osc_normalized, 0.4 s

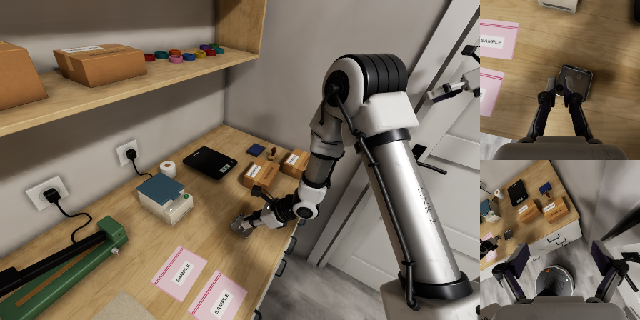R 591 -227 451, 52 43 -73, 37 -89 -26, 96. L 476 380 85, 37 54 -75, 83 -56 0, 12. Camera 78 554 659, 76 -24 -61, -23 -97 9

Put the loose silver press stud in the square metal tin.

[0.001, -0.002, 0.000, 0.000, 0.000, 0.000, -1.00, 0.227, -0.088, -0.132, 0.032, -0.012, -0.320, 0.85]
